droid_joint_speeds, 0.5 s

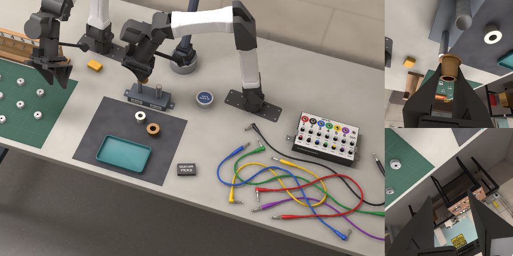R joints -2 -13 109 43 77 18, 394 -259 184, 64 20 -74, 14 92 37, 58. L joints 67 12 89 54 89 -3, 212 -59 128, 15 -38 -91, 94 34 1, 24. Camera 1238 493 1562, -53 -18 -83, -41 91 6

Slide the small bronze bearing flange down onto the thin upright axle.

[0.00, 0.00, 0.00, 0.00, 0.00, 0.00, 0.23, 0.05, -0.04, 0.14, -0.22, 0.01, 0.08, 0.81]
